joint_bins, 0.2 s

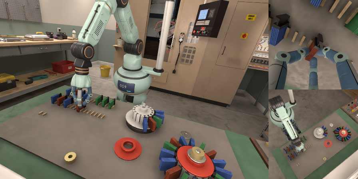R joints 6 31 104 4 29 -100, 502 -55 851, 12 0 -99, 0 100 0, 16, tips 0 -17 147, 13 8 147, -13 8 147. Torso joints 253. Base. Camera 971 350 1208, -88 -26 -40, -33 94 11

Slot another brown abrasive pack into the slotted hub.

128 128 128 128 128 128 25 128 128 128 126 127 128 127 129 128 128 128 128 128
